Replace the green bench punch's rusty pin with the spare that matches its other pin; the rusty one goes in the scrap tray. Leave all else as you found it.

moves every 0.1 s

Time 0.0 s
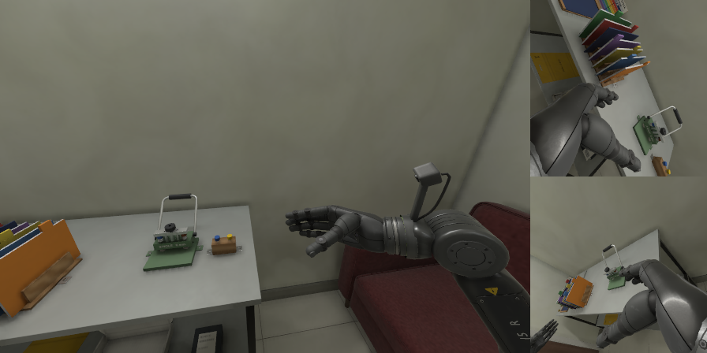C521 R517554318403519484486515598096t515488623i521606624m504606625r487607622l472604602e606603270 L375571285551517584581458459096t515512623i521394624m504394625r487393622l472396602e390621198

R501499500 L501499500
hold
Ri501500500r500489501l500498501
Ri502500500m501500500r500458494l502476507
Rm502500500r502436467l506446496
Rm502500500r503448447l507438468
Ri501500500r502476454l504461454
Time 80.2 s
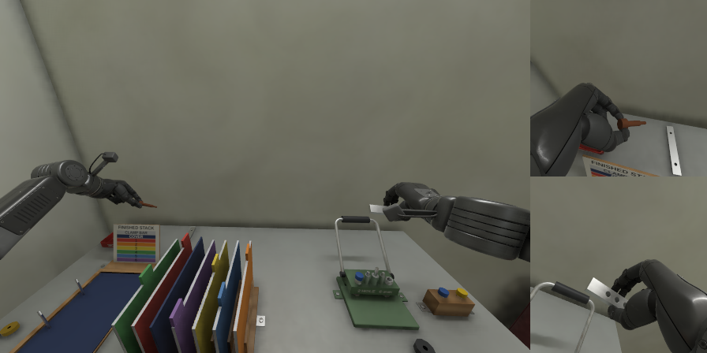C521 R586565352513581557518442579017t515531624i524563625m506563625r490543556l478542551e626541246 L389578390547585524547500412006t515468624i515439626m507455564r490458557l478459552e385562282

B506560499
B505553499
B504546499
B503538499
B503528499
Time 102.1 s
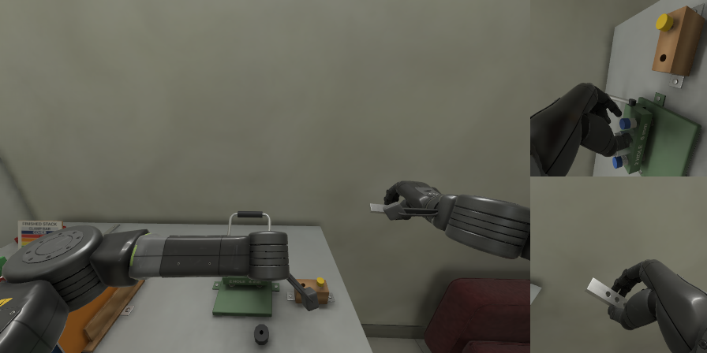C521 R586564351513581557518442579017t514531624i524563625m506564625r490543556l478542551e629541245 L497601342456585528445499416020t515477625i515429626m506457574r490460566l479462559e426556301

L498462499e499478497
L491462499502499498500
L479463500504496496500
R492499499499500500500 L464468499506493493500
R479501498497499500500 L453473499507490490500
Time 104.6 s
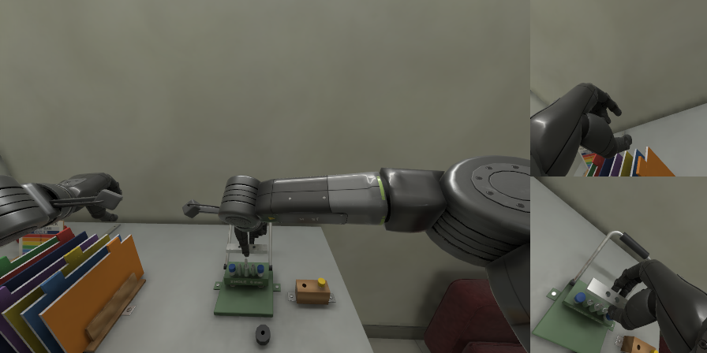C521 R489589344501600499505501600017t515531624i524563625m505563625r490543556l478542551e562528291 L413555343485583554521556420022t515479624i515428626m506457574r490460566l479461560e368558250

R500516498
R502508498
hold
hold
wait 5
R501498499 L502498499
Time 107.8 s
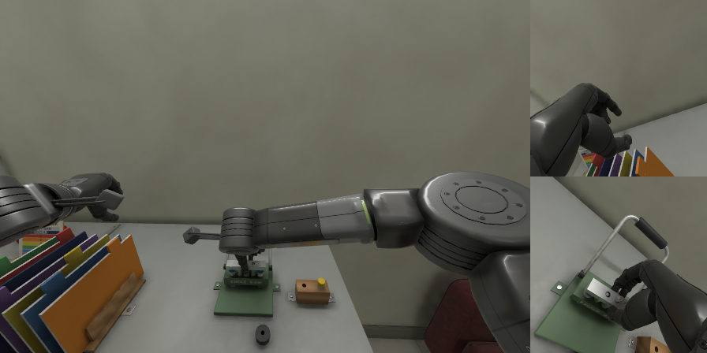C521 R488601343502600502505498600020t514529624i524564625m505565625r490543556l478542551e560533294 L413555343485583554521556420022t515479624i515428626m506457574r490460566l479461560e368558250

Rt500498500i500503500m500503500
Rt500496500i500504500m500504500
Rr500499501l500500501
Rt501497500i500502500r500498503l500499504
Rt501498500i500501500r501497504l500499503
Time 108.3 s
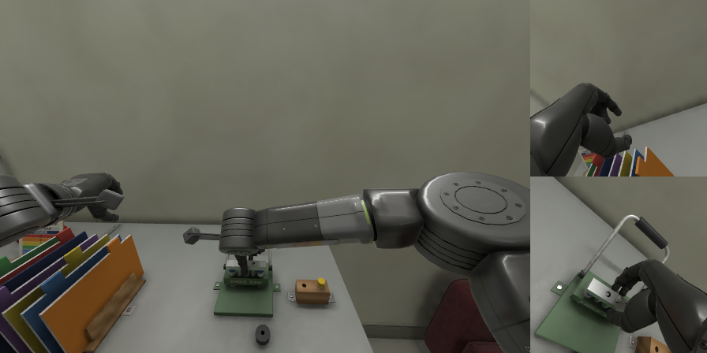C521 R488601343502600502505498600028t514525624i524569625m505569625r490542557l478541552e560533294 L413555343485583554521556420022t515479624i515428626m506457574r490460566l479461560e368558250

Ri500501500m501501500r500499506l501498505
Rr500499504l501499502
hold
Rr500500502l500500502
Rr500500502
Rr500500502
Rr500500502l500500502 Lt500501500i500498500m500500501
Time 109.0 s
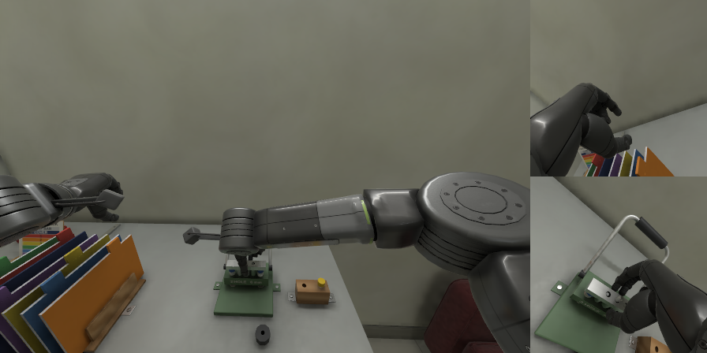C521 R488601343502600502505498600030t515524624i524570625m506570625r490540564l478540558e560533294 L413555343485583554521556420022t515479624i515428626m506457574r490460566l479461560e368558250

Rr500500502 Lt500508502i501490502m499499512
Rl501500501 Lt500520501i502479501m499489532
Lt500528499i505475499m499461547
Rl501499501 Lt500526497i507477497m500439538
Lm501453519
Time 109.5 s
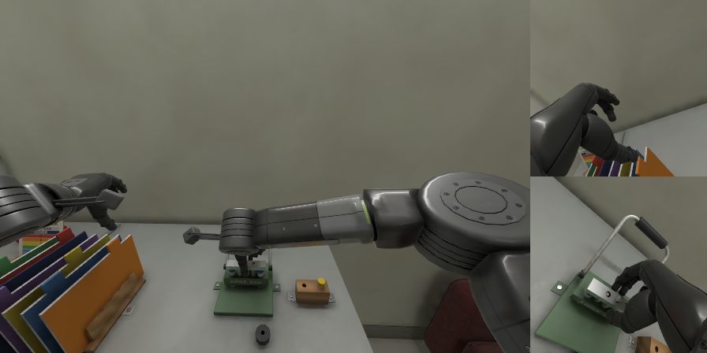C521 R488601343502600502505498600030t515524624i524570625m506570625r490540566l479539559e560533294 L413555343485583554521556420078t515505624i520401626m505424622r490460566l479461560e368558250

Li504493499m501472503
Lm501490500
hold
Lm500497500
hold
Rt500499500i500501500m500501500
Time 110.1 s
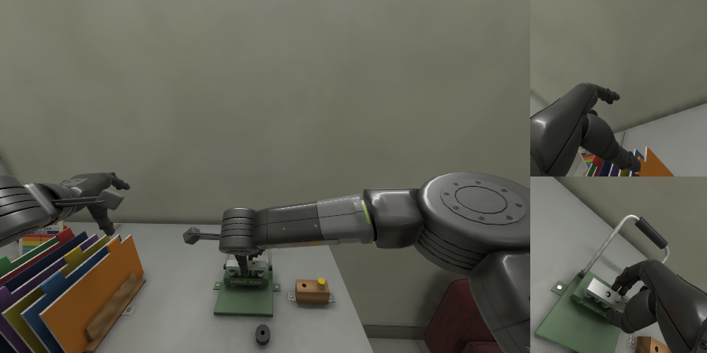C521 R488601343502600502505498600031t515524624i524570625m506570625r490540566l479539560e560533294 L413555343485583554521556420096t515512623i524396625m506394626r490460566l479461560e368558250

R501490499t500494500i500506500m500506500
R501477499
R506465498501500501500m500504500
R514461497503500500500e513479489
R529463496506500500500e527477485
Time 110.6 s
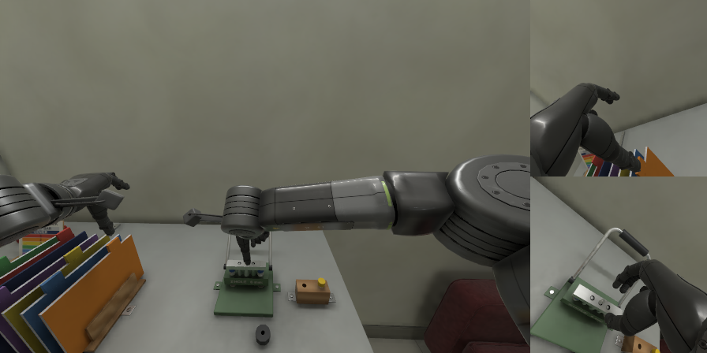C521 R492587342502600505505495600042t515518624i524575625m506575625r490540566l479539560e564527291 L413555343485583554521556420096t515512623i524396625m506394626r490460566l479461560e368558250

R544470495509500500500 Lt500497501i500501500m500501500
R554474495511501500500 L509501497499500500500t500489502i500506501m500506500
R556476495512501500500 L521504493497500499500t500483502i500511501m500512500
R555476494512500499500 L533510488494500499500i500507499m500511500
R554477494512500499500 L541513485492499498500t500490500m500511500e513491527
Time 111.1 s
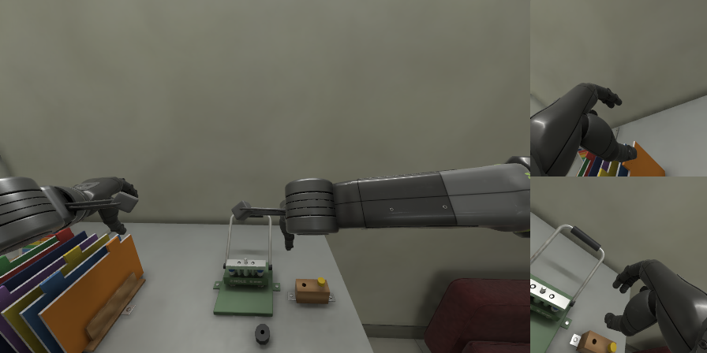C521 R518574340502597524505476597042t515518624i524576625m506575625r490540566l479539560e587520280 L422558339486586549522551417075t515496625i523408626m506405625r490460566l479461560e370557255

R555476494512500499500 L547515483491499497500t500491500i500505499m500512500e518487532
R556476494512501500500 L550516482490499497500t500490500i500510500m500512500
R556476494512501500500 L551517482490499498500t500489500i500511500m500512500
R554476494512500499500 L551517483490499498500i500510500m500510500
R553476495511500499500e542516460 L551516483490499497500t500499500i500504500m500505500e533484536
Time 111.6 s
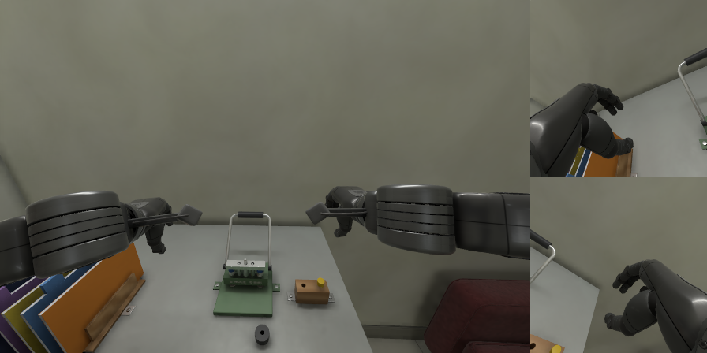C521 R543564339503590543505457590042t515518624i524576625m506575625r490540566l479539560e612524262 L444567331489593536525537411049t515484625i523419626m506421626r490460566l479461560e382552273

R551478495511500500500e537520461 L550516482490500497500t500498500i500505500m500504500e534474530
R544480495510501500500 L550516482490499497500t500499499i500501499m500502499
R533485495507501500500 L549517482490499497500t501493499i500504500m500504499r500500498l500500498
R520491498504500499500 L549518483490499497500t500499500i500501500m500501500r499500500l501500500e541457514
R508496499502500499500 L548517484490500497500t500496500i500503500m500502500r500500499l500500499e541443504
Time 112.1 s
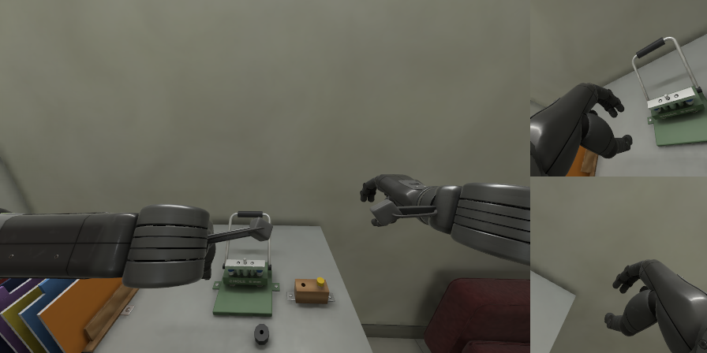C521 R563555337504583555505445583042t515518624i524576625m506575625r490540566l479539560e626533246 L472577321494598517528519406040t515480624i523424625m506426625r490460565l479461559e401540287

L546515483491499497500t500502500i500501500m500499500r500500501l500500501e544457506
L548518482490499496500e547484515
R498499500 L545522484491499497500e546489514
L541528485492500497500e543499514
L530535488494500498500e531508514
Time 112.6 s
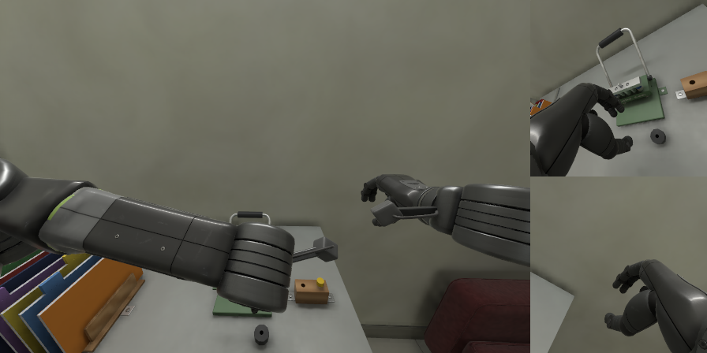C521 R562555337504583556505444583042t515518624i524576625m506575625r490540566l479539560e625533246 L495589312498600502530502405041t515481624i523425625m506425625r490460566l479461559e424527292

L516543492496500498500
L505539497
L500532498
L499519499
hold
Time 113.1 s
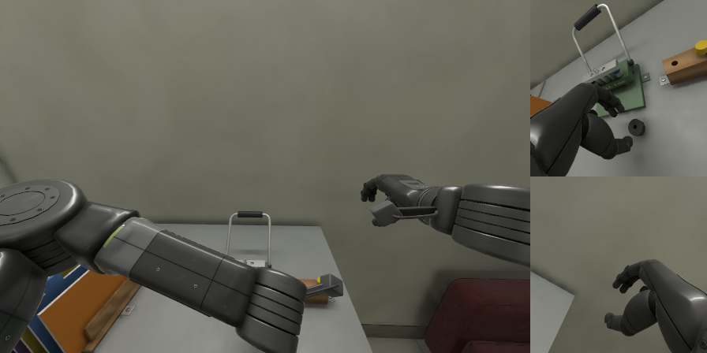C521 R562555337504583556505444583042t515518624i524576625m506575625r490540566l479539560e626533246 L498605311499600499530500405041t515481624i523425625m506425625r490460566l479461559e430536297

L499500499
hold
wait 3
R498499499 L498499500
R497499499 L497499500
hold
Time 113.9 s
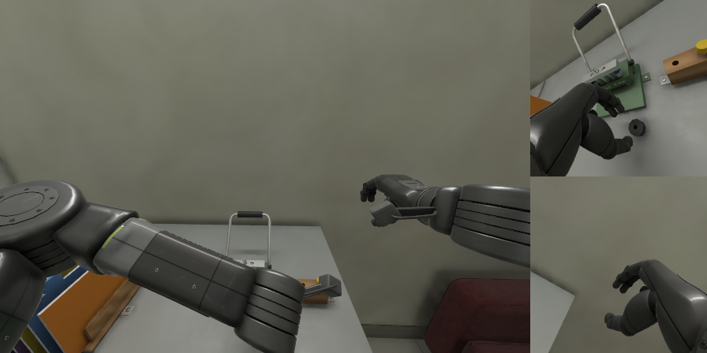C521 R562555337504583556505444583042t515518624i524576625m506575625r490540566l479539560e625533247 L497605311499600499530500405041t515481624i523425625m506425625r490460566l479461559e430536298

hold
hold
L501510499
L502521499
L501526499
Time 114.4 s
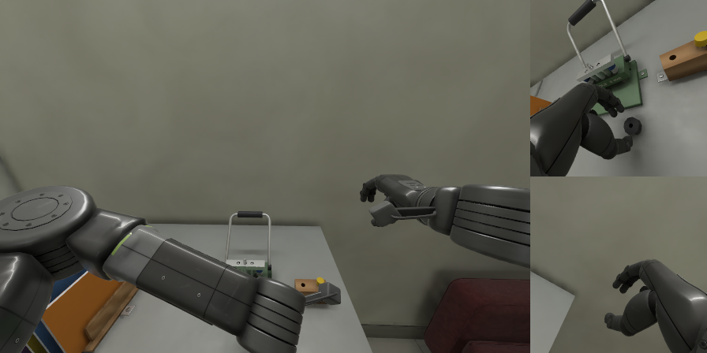C521 R562555337504583556505444583042t515518624i524576625m506575625r490540566l479539560e625533247 L498611311499600499530500404041t515481624i523425625m506425625r490460566l479461559e431539299

L500523499e507510504
L500519498e506507503
L500515498e504508503
L499508499
hold
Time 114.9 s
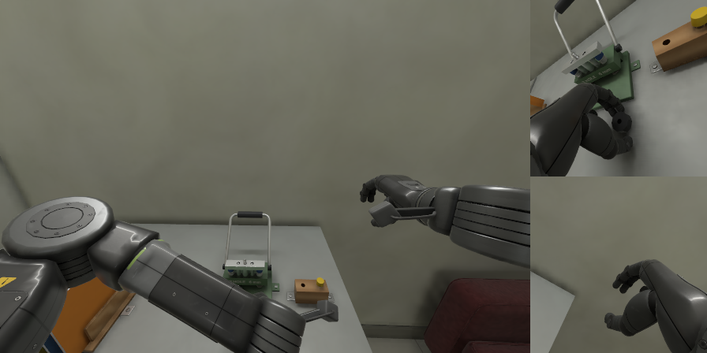C521 R562555337504583556505444583042t515518624i524576625m506575625r490540566l479539560e625533247 L498619311499600499530500405041t515481624i523425625m506425625r490460566l479461559e433544300

L499499500
Lt500497500i500503500m500502500
Lt500492500i500508500m500508500
Lt500489500i500511500m500511500
Lt500496500i500502500m500501500
Lt501491498i500504499m500502499r500500498l500500498
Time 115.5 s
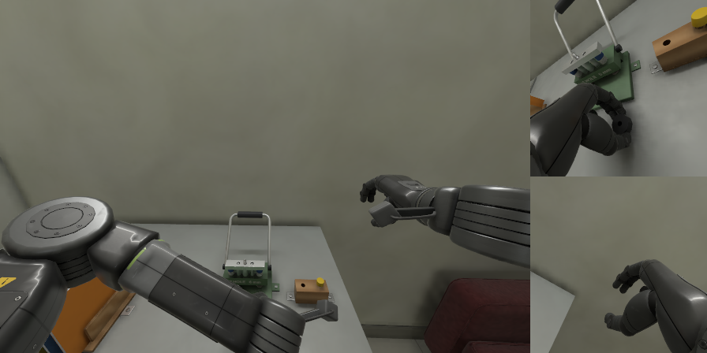C521 R562555337504583556505444583042t515518624i524576625m506575625r490540566l479539560e625533247 L498619311499600499530500405028t515475625i523432626m506432625r490460566l479461559e433544300

Lt501485496i499505498m500503498r500500497l501500497
Lt501487496i499507498m500505498
Lt501487497i499509498m500507498r500500497l501499497
Lm500508498r500500497
Lt501487497l500500498
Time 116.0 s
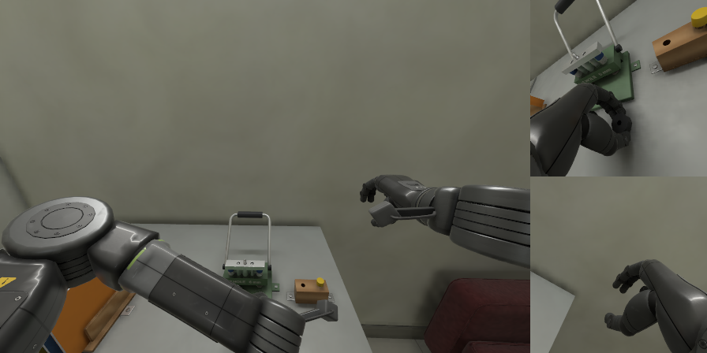C521 R562555337504583556505444583042t515518624i524576625m506575625r490540566l479539560e625533247 L498619311499600499530500405026t515473624i524432625m506432625r490460562l479460555e433544300

Lt501486496r500500497l500500498
Lt501485496m500506498l500500498
L499492499t502484496i499508498r500499497l500499498
L499481500500499500500l500499498
L498469503500496500500m500507498
L498463507500490500500r499499499
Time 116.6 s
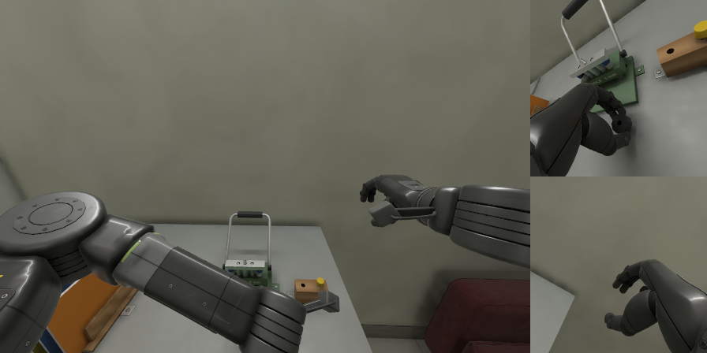C521 R562555337504583556505444583042t515518624i524576625m506575625r490540566l479539560e625533247 L498612312499600499532500405026t515473624i524433625m506432625r490459558l479459552e432540299

L497461509500485500500e503479494
L496463510500483500500r500499499l500499499
L495466512500482500500
L493471516500482500500e505486495
L491475522500481500500r499499499e508480492
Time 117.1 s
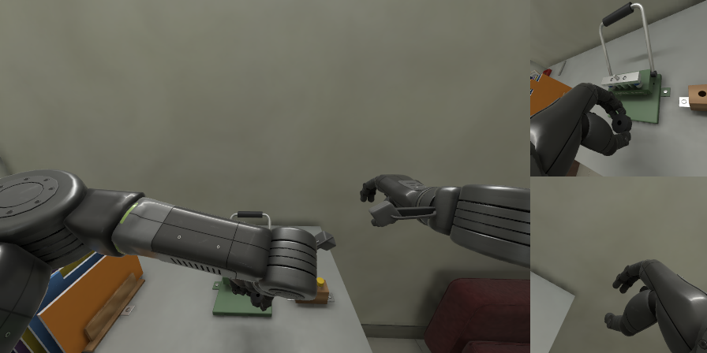C521 R562555337504583556505444583042t515518624i524576625m506575625r490540566l479539560e625533247 L496595318500600499558499418026t515473624i524433625m506432625r490458557l478458551e434532296

L488479527501482501500e508483493
L487484533501482501500e508492497
L485487538501482500500
L484492538500483500500
L484496535500485500500
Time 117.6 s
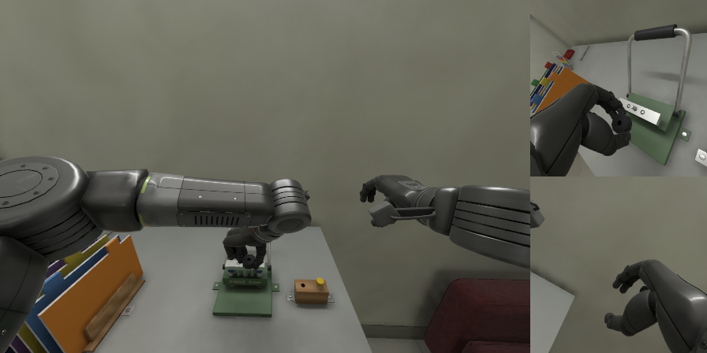C521 R562555337504583556505444583042t515518624i524576625m506575625r490540566l479539560e625533247 L491588333499600499579500438026t515473624i524433625m506432625r489458556l478458551e437528295

L489501526501489500500
L494510514501494500500
L497512504501497500500
L498506500
hold
